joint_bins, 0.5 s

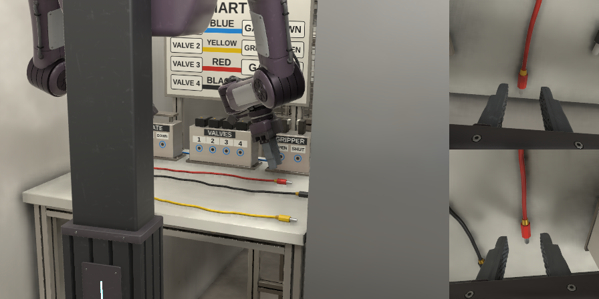R joints 16 9 -42 72 69 -94 64, 458 -201 59, -3 -31 -95, 100 -9 0, 38. L joints 13 12 -19 74 28 -85 73, 512 300 59, 3 31 -95, -100 9 0, 38. Torso joints 945. Base. Camera -1107 -499 478, 94 26 -24, 27 -96 1

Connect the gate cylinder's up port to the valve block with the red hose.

126 123 138 123 123 135 125 58 129 126 131 121 126 134 127 87 128 128 128 128
